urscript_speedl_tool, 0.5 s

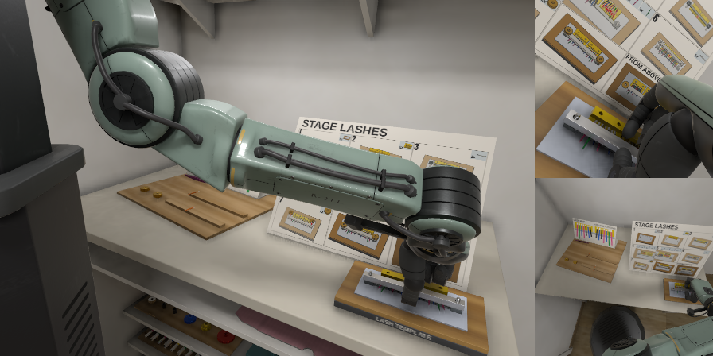R 255 350 472, 5 99 11, 54 -12 83, 6, tips 22 39 129, 24 74 131, 8 53 89, -13 48 79. Base. Camera 384, 1 32 95, 100 -3 0

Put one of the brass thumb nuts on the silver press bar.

speedl(in_tool([-0.001, 0.003, -0.023, 0.00, 0.00, 0.00]), a=5)
rq_move(241)
set_thumb([0.000, 0.000, 0.000])
set_index([0.000, 0.000, 0.000])
set_middle([0.000, 0.000, 0.002])
set_ring([0.000, 0.000, 0.002])
set_base([0.000, 0.000, 0.000])
